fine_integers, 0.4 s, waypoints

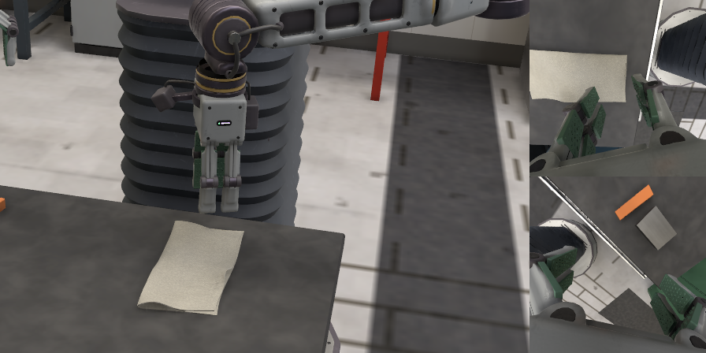R 487 -268 187, 0 0 -100, 47 -88 0, 112. L 550 111 77, -3 -2 -100, -93 -36 3, 52. Camera 1568 322 650, -87 -12 -47, -17 98 6
48695,-26835,18723,-30463,-7624,45,11193,54999,11105,7735,25669,-17562,-195,5224

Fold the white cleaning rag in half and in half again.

48694,-26845,18727,-30456,-7622,42,11194,54739,10006,6051,22806,-20971,-449,5225
